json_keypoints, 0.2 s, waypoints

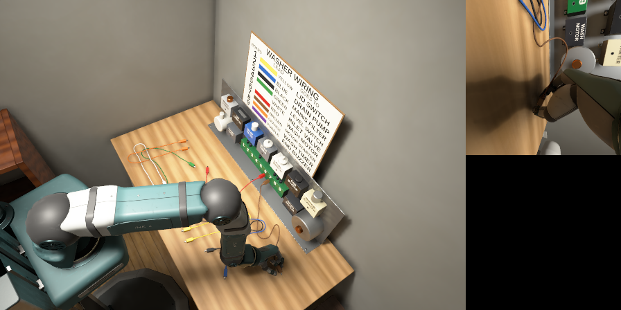R 509 -340 14, 9 -66 -75, 100 9 4, 9, tips 15 31 123, 15 67 125, 7 43 68. Base. Camera 110 -425 1134, 44 40 -80, 73 -68 7
{"arm": {"points": [498.6, -260.5, 103.1, 494.6, -341.1, 13.1, 523.7, -338.4, 14.1], "thumb": [15.5, 30.6, 123.3], "index": [15.0, 66.8, 125.0], "middle": [6.6, 42.9, 68.0]}, "base": [0.0, 0.0, 0.000]}

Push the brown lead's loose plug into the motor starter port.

{"arm": {"points": [498.1, -258.5, 112.2, 487.5, -339.6, 21.7, 530.3, -335.5, 23.2], "thumb": [14.5, 16.6, 124.3], "index": [15.0, 67.7, 124.9], "middle": [5.9, 43.2, 69.9]}}
